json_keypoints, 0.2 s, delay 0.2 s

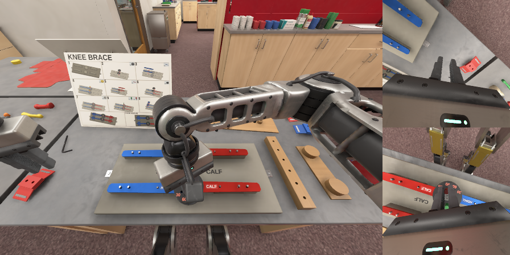R 220 0 89, -24 -14 -96, -49 87 0, 11. L 259 350 150, 0 0 -100, -39 92 0, 18. Base. Head 0 47. Camera 120 0 428, 68 0 -73, 0 -100 0
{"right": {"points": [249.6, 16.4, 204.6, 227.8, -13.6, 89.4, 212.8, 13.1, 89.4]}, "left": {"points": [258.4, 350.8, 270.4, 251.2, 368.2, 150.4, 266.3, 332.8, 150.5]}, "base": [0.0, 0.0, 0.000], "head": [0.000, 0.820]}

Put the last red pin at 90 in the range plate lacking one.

{"right": {"points": [249.6, 16.3, 201.6, 225.2, -9.0, 86.4, 215.4, 8.5, 86.4]}}
